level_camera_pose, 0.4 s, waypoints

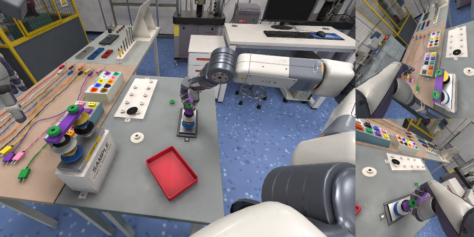R 46 399 480, 0 100 0, -56 1 83, 18, tips 16 30 124, 24 64 125, 6 62 125, -10 43 56, -22 42 51. L -328 210 267, 0 100 0, 58 0 -81, 96, tips 15 12 123, 21 -106 124, 4 -106 125, -13 -107 122, -28 -104 102. Base. Head -36 45. Camera 538, 0 70 71, 100 0 0
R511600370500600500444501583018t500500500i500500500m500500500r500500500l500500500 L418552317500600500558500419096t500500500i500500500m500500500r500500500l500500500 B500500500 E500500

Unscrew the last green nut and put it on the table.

R511600370500600500458500591005i500501500m500501500 L418552316
